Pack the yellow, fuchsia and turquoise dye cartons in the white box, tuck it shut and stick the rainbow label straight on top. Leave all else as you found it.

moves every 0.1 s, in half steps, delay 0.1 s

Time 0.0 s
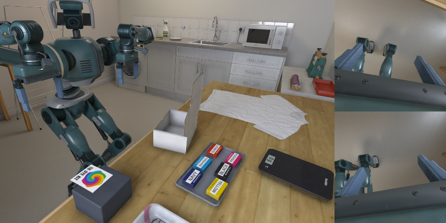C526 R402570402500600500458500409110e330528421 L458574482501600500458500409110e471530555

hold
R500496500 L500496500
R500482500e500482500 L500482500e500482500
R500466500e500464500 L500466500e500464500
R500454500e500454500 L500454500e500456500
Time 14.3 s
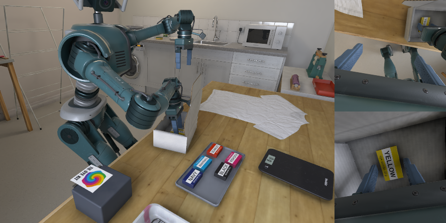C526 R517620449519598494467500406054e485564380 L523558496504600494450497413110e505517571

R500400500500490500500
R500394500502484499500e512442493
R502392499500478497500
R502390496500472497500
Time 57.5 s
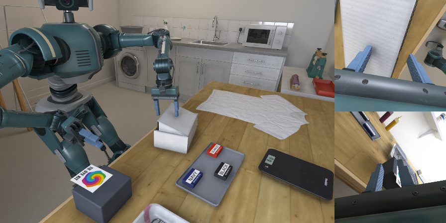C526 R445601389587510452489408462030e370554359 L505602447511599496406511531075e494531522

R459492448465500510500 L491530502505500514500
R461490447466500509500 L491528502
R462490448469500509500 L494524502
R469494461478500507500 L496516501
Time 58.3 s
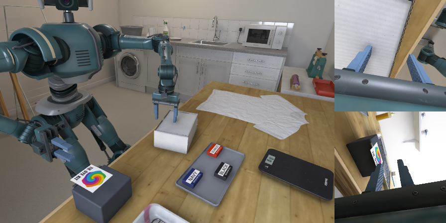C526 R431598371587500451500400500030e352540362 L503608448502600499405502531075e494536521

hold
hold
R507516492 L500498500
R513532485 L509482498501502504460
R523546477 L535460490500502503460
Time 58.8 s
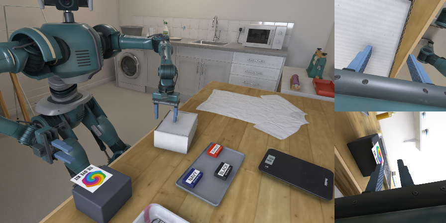C526 R432600370587500451500400500030e352541361 L503607448501600500405501532075e494536521

R529548472 L561446483501500502460
R535534473 L574448478500500500460e488484461
R537516476 L578454477500502500460e482486451
R529504482 L565464482500500500460
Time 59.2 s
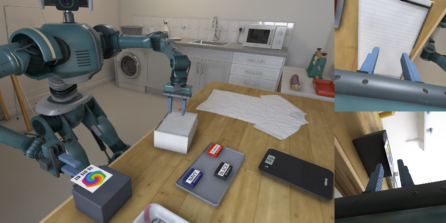C526 R439608364587500451500400500030e360547359 L516597444500600500405500533042e493533516

R519502488 L544478488499500498462
R509500495 L522490496
hold
hold
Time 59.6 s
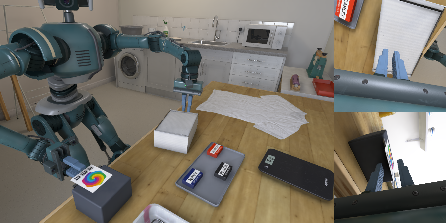C526 R443608362587500450500400500030e362548359 L524592442500600500406500533006e490533509

R500500500500500500470
hold
hold
hold
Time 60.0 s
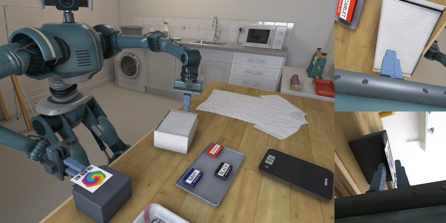C526 R443608362587500450500400500016e362548359 L524592442500600499406500533000e490532509

hold
hold
hold
hold
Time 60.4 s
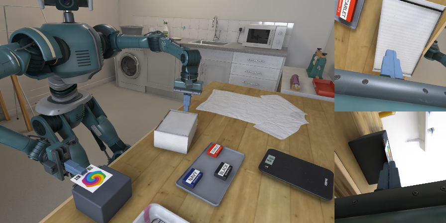C526 R443608362587500450500400500000e362548359 L524592442500600499406500533000e490532509

hold
hold
R498498501
R497492502
R500480510
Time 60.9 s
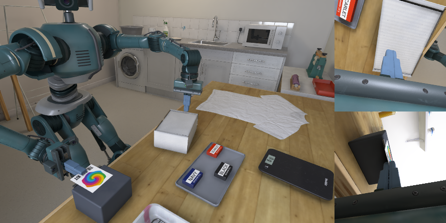C526 R443608362587500450500400499000e362548359 L524592442500600499406500533000e490532509

R509468518 L500500500
R528466536498498501500
R546468553500498503500
R561472569501498504500
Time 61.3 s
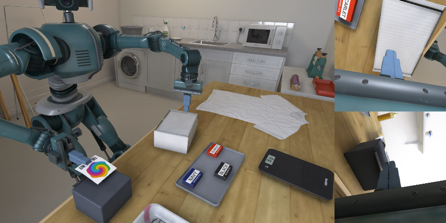C526 R446602369587501451501400500000e360547359 L524592442500600499406500533000e490532509

R567480577501496504500
R571484582501494504500
R573484580502494506500
R571484579502494506500e593540512
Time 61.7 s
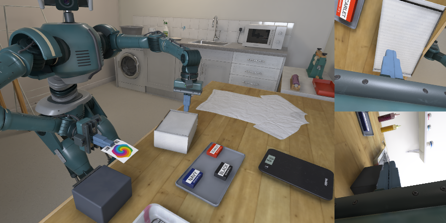C526 R461597385589505454505400499000e373554358 L524592442500600500406500533000e490532509

R570486580501494504500e600538518
R570488583501494504500e601536525
R570488583504494505500e599532532
R571486582504496505500
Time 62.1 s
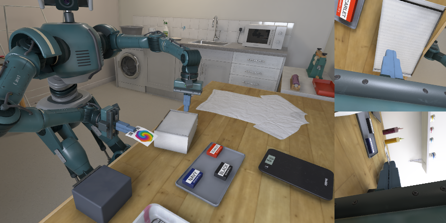C526 R477594403590509458509400498000e394563362 L524592442500600500406500533000e490532509

R568488581502496506500
R568492584504494505500
R567498582504492505500e580516554
R568504584504492505500e577514559
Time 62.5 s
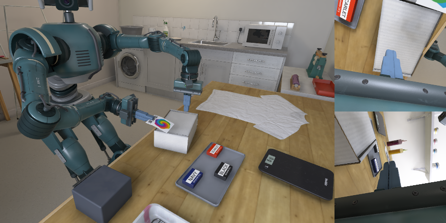C526 R494592424591514462513401496000e419570375 L524592442500600500406500533000e490532509

R565510584502492503500e568516564
R558518581502494503500e560520567
R552522573502496503500e549518563
R539520556
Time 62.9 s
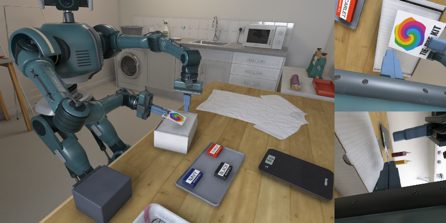C526 R506595439592517466516401494000e430573386 L524592442500600500406500533000e490532509

R525512536
R511506517500498500500
hold
hold
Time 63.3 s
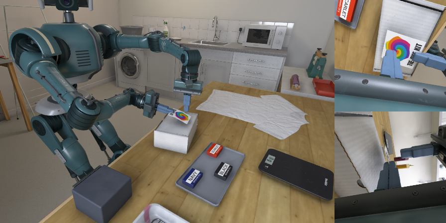C526 R511597446593517467516401494000e435576395 L524592442500600499406500533000e490532509

hold
R496510498500498500500 L502514499
R493522498500496500500 L502530499
R494528499 L500548500
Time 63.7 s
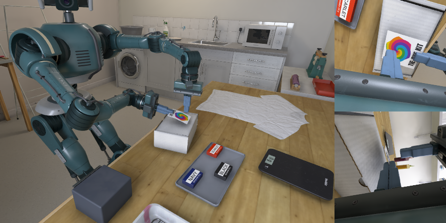C526 R510599446593517468516402494000e435576394 L525594442500600499406500533000e490533509

R496526501 L498558501
R497518502 L499554498
R500508500500500500514 L499540498
R500500500 L499526498
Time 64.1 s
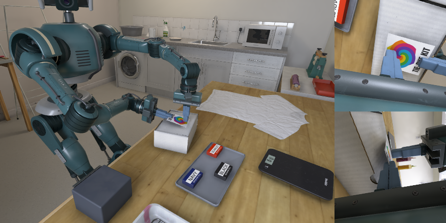C526 R509603446593517468516401495001e433578394 L524605442500600500406500533000e490539508

R498496501 L501516502
R491492502
R482488506 L501512502
R466484511
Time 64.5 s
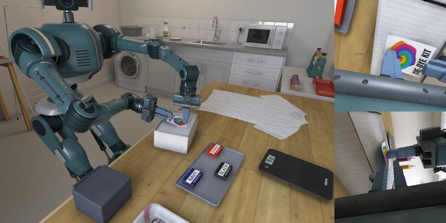C526 R508602446593517468516401494014e433578394 L524607442500600499406501533000e489541508

R457484513e499500498
R460486514
R470488511
R484494505
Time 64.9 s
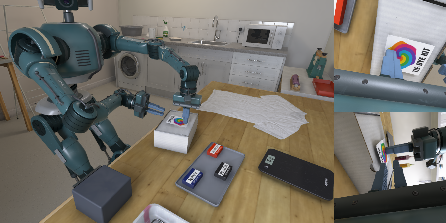C526 R499599449593517468516401495014e432578394 L524607442500600499406501533000e489541507

hold
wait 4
R503502500
hold
hold
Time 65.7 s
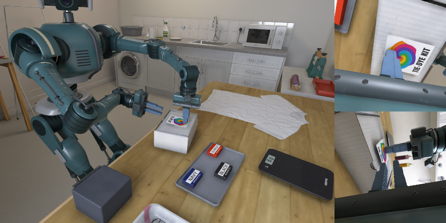C526 R498598450593517468516401495014e432579394 L524607442500600499406501533000e489541507

hold
L501494502
L497476502
R500500500e500500500 L473474508e512472526
Re502498499 L449490517e516474541
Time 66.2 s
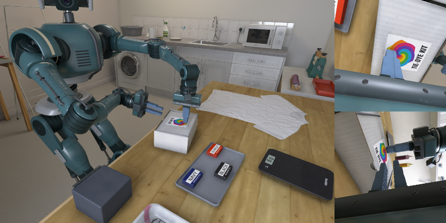C526 R498599449593517468516402494014e432579394 L524605442500600500406500533000e490540508

L464512515
L486524505
L497526500501500502500
L500518500
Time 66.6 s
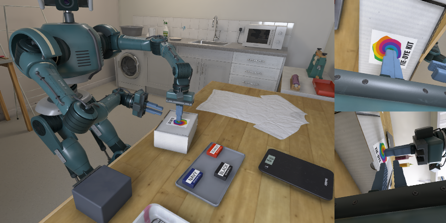C526 R498598450593517468516401495014e432579394 L517606444500600499406501533000e492538514

hold
L500512500
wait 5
L500508500
L501492502
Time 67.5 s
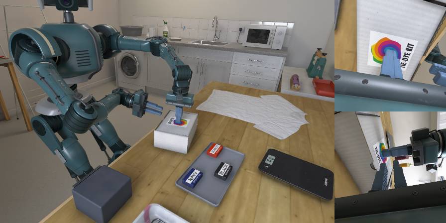C526 R498598450593517468516401495014e432579394 L517607444500600500406500533000e492538514

L497476502
L473474508
L451488515
L464512513e506490521
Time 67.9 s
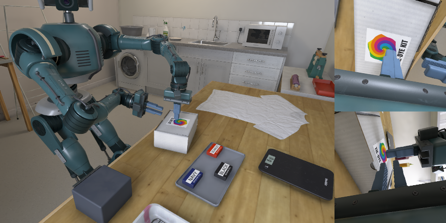C526 R498598450593517468516401495014e433579394 L513604446500600500406500533000e493536516

L489526506e501502504
L498524501e500512497
L500518500
L500510500
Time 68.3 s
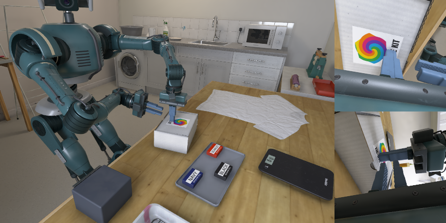C526 R498598450593517468516401495014e433579394 L510608447500600500406500533000e494537518

hold
hold
hold
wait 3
R499494493500500500540 L500500500
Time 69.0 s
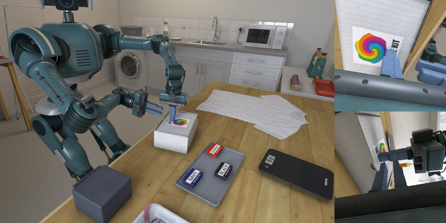C526 R498598450593517468516401495014e432579394 L510608447500600500406500533000e494537518

R496488485500500500540 L500486500500500500540
R491478472500500500540 L502462506500500500540
R486468463500500500540 L502440516500500500540
R484462457500500500540 L506426531500500500540
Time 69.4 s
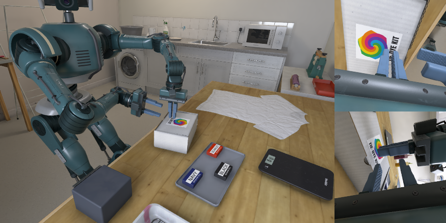C526 R497595445593517468516401495042e431577391 L510602448500600500406500533012e494535519

R484462454500500500534 L510420545500500500540e507454551
R486462455 L511424553500500500540e505454555
R486466460 L508434549501500502540e501462550
R491474469 L505452536501500502536e500476536
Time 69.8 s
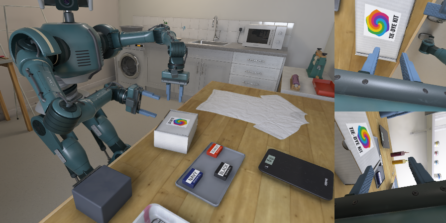C526 R493586436593517469516402494078e426571381 L512585458501600500406501533048e495526529

R494484479 L504472522e499486521
L502488509
R499498496
hold
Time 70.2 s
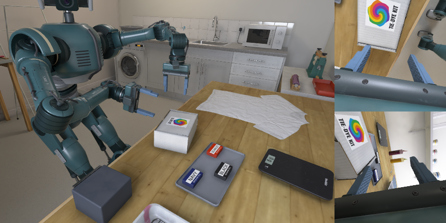C526 R492584432593517469516401495080e422568376 L513580462500600500406500533080e495522535

R500500500
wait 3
R498500501
hold
hold
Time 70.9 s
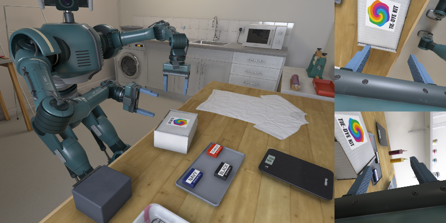C526 R492583432593517469516401495080e422568376 L513580462500600500406500533080e495522535

hold
hold
hold
hold
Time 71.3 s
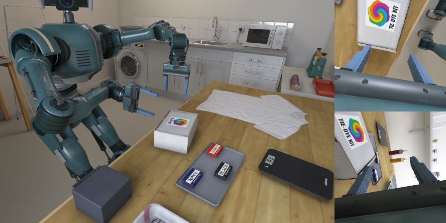C526 R492583432593517469516401495080e422568377 L513580462500600500406500533080e495522535

hold
hold
hold
hold
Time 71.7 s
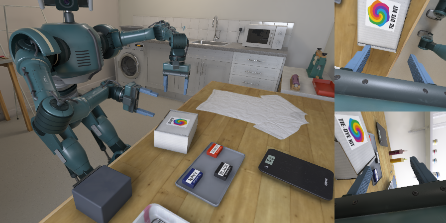C526 R492583432593517469516401495080e422568377 L513580462500600500406500533080e495522535

done
